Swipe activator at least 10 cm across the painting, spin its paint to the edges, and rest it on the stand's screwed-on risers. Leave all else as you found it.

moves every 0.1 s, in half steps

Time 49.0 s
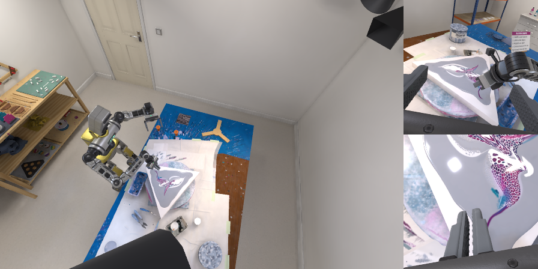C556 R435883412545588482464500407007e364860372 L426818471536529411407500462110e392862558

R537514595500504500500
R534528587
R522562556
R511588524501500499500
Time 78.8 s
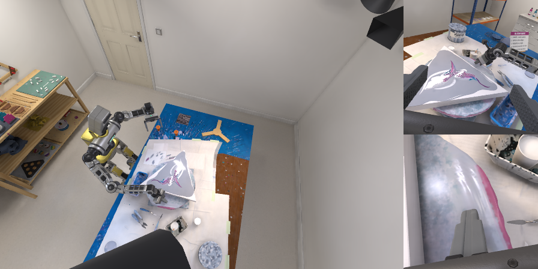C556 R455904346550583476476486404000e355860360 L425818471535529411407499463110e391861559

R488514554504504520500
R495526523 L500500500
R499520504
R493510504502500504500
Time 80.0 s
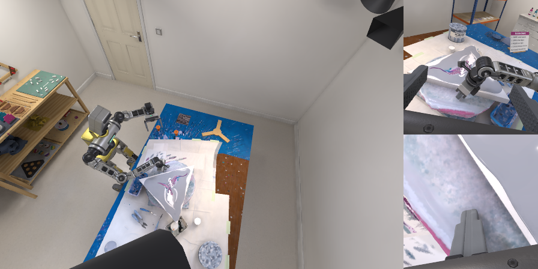C556 R450903423532594511494513401000e367864380 L426818471535529411407499463110e391861559

R628388636514494458500
R571370585509498476500
R517384532503500491500
R480440481497502500500
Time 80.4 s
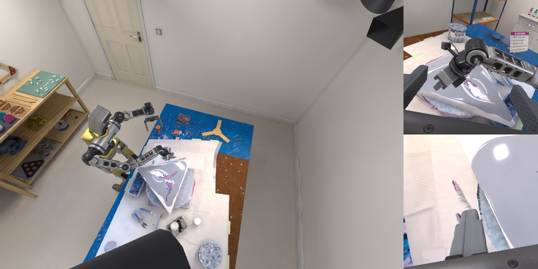C556 R462879438545588515497518402000e375849398 L425818471535529411407499463110e391861559

R457494443495504506500
R442518416493506510500e472536419
R433518402492506512500e463532411
R427520396492506512500e459522409
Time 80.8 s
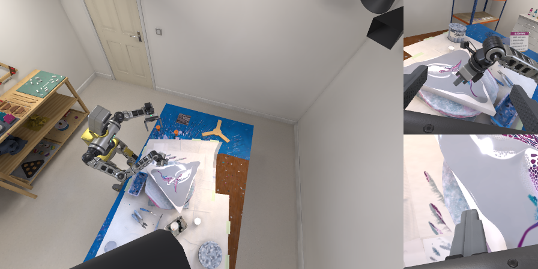C556 R449882419539592508492512401000e370854381 L425818471535529411407499463110e391861559

R426520398492506512500e453520415
R426520398491506513500
R427520396489506512500
R427520396491506513500
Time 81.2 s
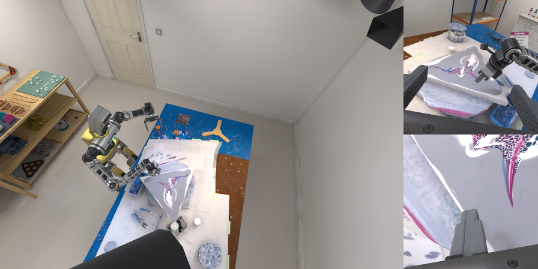C556 R432886397532595500487504401000e358858363 L425818471535529411407499463110e391861559

R427520396491506513500
R427520399491506513500
R432518406492506512500
R445514424493506510500
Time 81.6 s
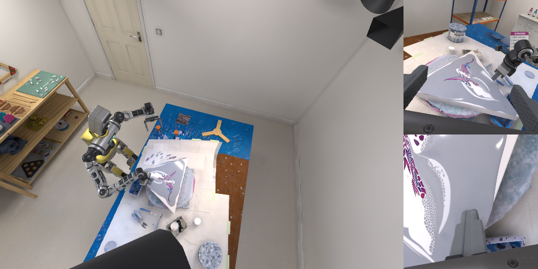C556 R417890376523597492482497402000e344859350 L425818471535529411407499463110e391861559

R461508448495504506500
R482504475497502503500
hold
hold
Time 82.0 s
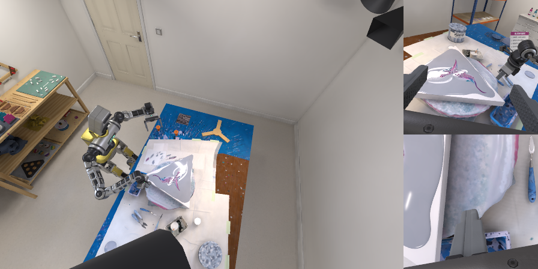C556 R414891371521597490481495402000e339858347 L425818471535529411407499463110e391861559

hold
hold
hold
hold
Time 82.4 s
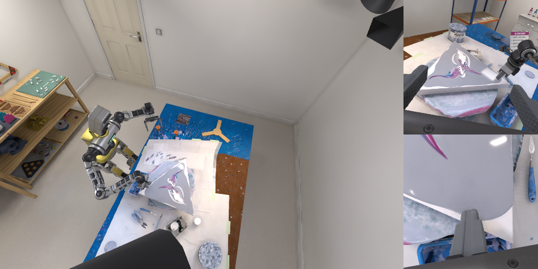C556 R414891371521597490481494402000e339858347 L425818471535529411407499463110e391861559

hold
hold
hold
hold
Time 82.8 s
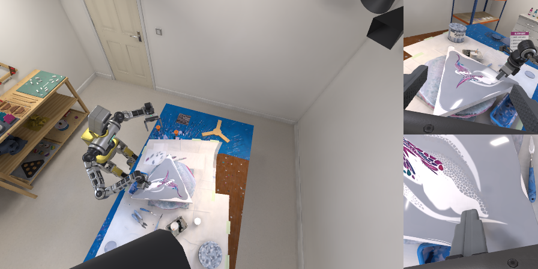C556 R414891371521597490481494402000e339858347 L425818471535529411407499463110e391861559

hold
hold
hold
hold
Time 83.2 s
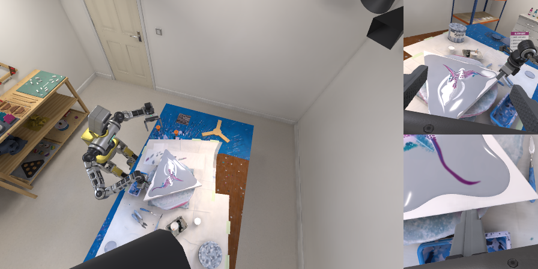C556 R414891371521597490481495402000e339858347 L425818471535529411407499463110e391861559

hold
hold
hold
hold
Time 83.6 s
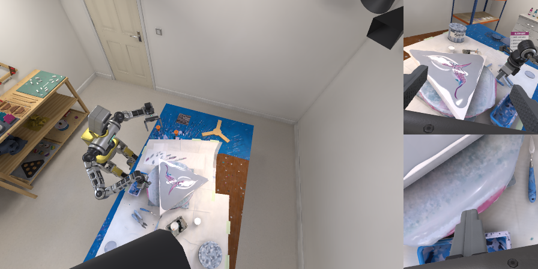C556 R414891371521597490481495402000e339858347 L425818471535529411407499463110e391861559

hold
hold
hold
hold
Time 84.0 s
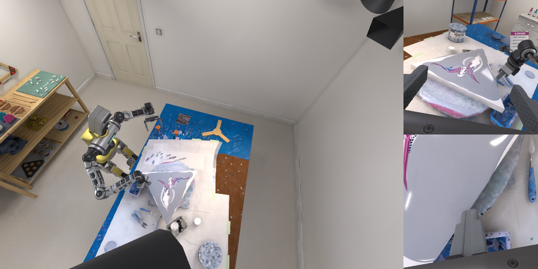C556 R414891371521597490481495402000e339858347 L425818471535529411407499463110e391861559

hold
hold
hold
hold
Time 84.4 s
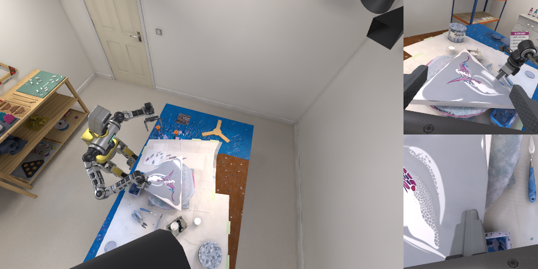C556 R414891371521597490481495402000e339858347 L425818471535529411407499463110e391861559

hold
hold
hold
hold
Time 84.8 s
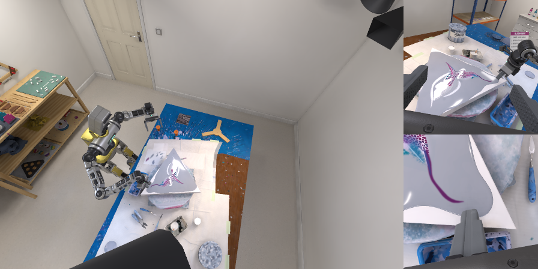C556 R414891371521597490481495402000e339858347 L425818471535529411407499463110e391861559

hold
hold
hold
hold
